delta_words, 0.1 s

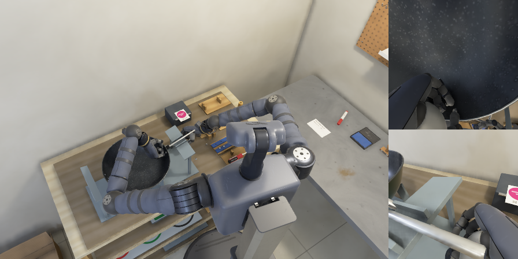R -34 1375 991, -41 77 -48, -67 10 73, 0, tips 18 40 106, 19 55 107, 7 45 63, -11 43 56, -22 42 51. L -127 1298 912, 70 48 53, 6 -78 62, 4, tips 18 -33 107, 18 -61 108, 7 -43 74, -10 -40 66, -22 -39 60. Base. Camera 1478, 1 78 62, 100 -2 0

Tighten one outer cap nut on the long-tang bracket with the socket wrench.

R near 1 tipaway 3 cw 2 tipleft 2t505525483i509470468r501499500l500500500 L right 0 tipaway 0 open 1t500500500i500499500m500500500r500500500l500500500 B500500500
